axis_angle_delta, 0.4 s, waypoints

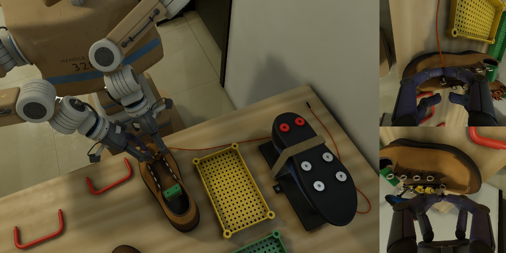R 466 15 96, 33 54 -77, -89 -8 -44, 13, tips 0 -15 130, 0 14 130. L 471 56 77, 49 12 -86, 86 8 50, 0, tips 0 9 130, 0 -7 130. Base. Camera 803 29 794, -45 15 -88, 42 91 -5

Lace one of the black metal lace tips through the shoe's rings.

right position: 0.3 0.0 -0.6; gripper: 1.2; thumb: 0.0 0.0 0.0; index: 0.0 0.0 0.0
left position: 0.3 -0.4 -0.6; thumb: 0.0 -0.6 -0.3; index: 0.0 1.2 -0.7
base: 0.0 0.0 0.0
